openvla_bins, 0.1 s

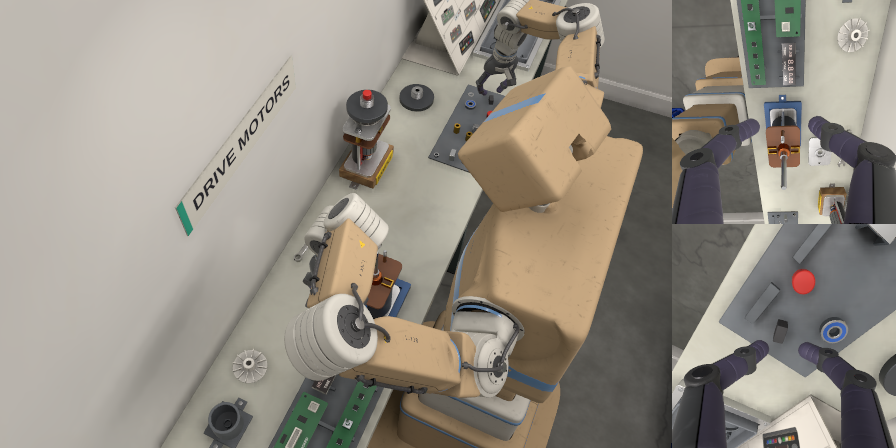R 455 -390 1845, 1 44 90, -98 18 -8, 28, tips 0 -23 146, 0 22 147. L 2 146 1193, 4 56 83, -90 -34 27, 46, tips 0 31 146, 0 -31 146. Base. Camera 1388, -4 -56 -83

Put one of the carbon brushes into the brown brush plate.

128 128 129 128 128 128 56 128 128 128 128 128 128 128 128 128 128 128 128 93 128 128 128 128 128 128 128 128 128
